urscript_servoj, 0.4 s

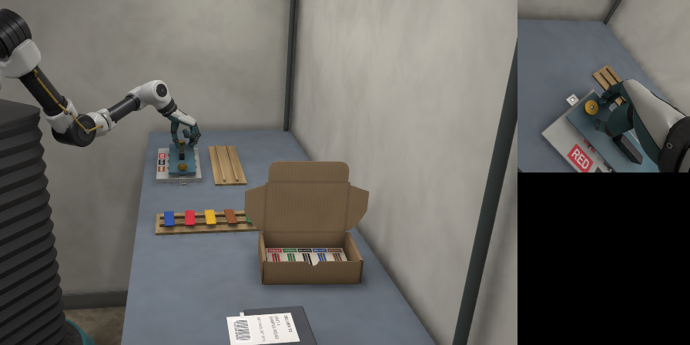R joints 26 3 77 -17 -73 35, 578 -305 50, 0 0 -100, 82 -57 0, 31, tips 15 24 125, 24 71 125, 6 69 125, -10 40 66, -21 39 60. Torso joints 421. Base. Camera -860 -1353 652, 82 43 -37, 47 -88 3
servoj([0.4619, 0.0580, 1.3517, -0.3024, -1.2691, 0.6111])
rq_move(172)
set_thumb([0.015, 0.024, 0.125])
set_index([0.024, 0.071, 0.125])
set_middle([0.006, 0.069, 0.125])
set_ring([-0.010, 0.040, 0.066])
set_little([-0.021, 0.039, 0.060])
set_torso([0.421])
set_base([0.000, 0.000, 0.0000])

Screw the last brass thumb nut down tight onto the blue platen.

servoj([0.4898, -0.0397, 1.3087, -0.3985, -1.2601, 0.6274])
rq_move(175)
set_index([0.024, 0.070, 0.125])
set_middle([0.006, 0.070, 0.125])
set_base([0.000, 0.000, -0.0002])
